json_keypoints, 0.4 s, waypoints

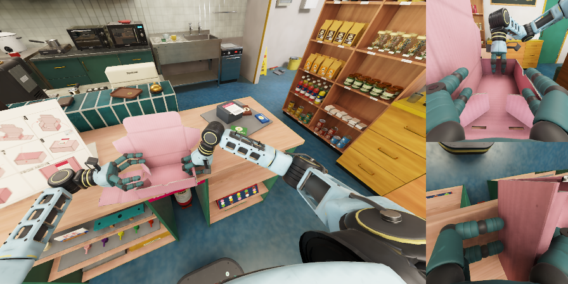R 475 -69 861, 4 36 -93, 9 93 37, 9, tips 19 1 106, 19 26 110, -19 26 111, -19 1 104. L 496 127 951, -8 -100 -5, -100 8 0, 86, tips 19 51 132, 19 -51 131, -19 -50 131, -19 51 131. Base. Head -20 45. Camera 126 -26 1387, 67 -24 -71, -34 -94 0
{"right": {"points": [470.7, -113.2, 973.0, 474.1, -82.9, 856.0, 476.6, -55.9, 866.7], "thumb": [18.6, 0.8, 105.5], "index": [18.6, 26.1, 110.4], "middle": [-18.6, 26.3, 110.7], "ring": [-18.6, 1.3, 104.4]}, "left": {"points": [505.5, 246.6, 956.7, 443.5, 131.1, 950.7, 549.3, 123.0, 950.9], "thumb": [18.8, 51.1, 131.5], "index": [18.6, -51.2, 130.8], "middle": [-18.6, -50.0, 131.1], "ring": [-18.6, 50.6, 130.7]}, "base": [0.0, 0.0, 0.000], "head": [-0.343, 0.786]}

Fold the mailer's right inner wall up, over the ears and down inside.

{"right": {"points": [475.1, -84.4, 988.2, 474.3, -91.8, 865.9, 479.0, -43.6, 872.8], "thumb": [18.6, -15.8, 108.3], "index": [18.6, 29.7, 114.0], "middle": [-18.6, 29.7, 113.9], "ring": [-18.6, -14.9, 107.9]}, "left": {"points": [506.0, 246.7, 963.3, 444.1, 131.2, 957.8, 549.6, 123.2, 957.0], "thumb": [18.3, 51.0, 130.6], "index": [18.6, -51.1, 130.7], "middle": [-18.6, -50.5, 131.2], "ring": [-18.6, 54.3, 130.8]}, "base": [-0.1, 0.5, 0.000]}
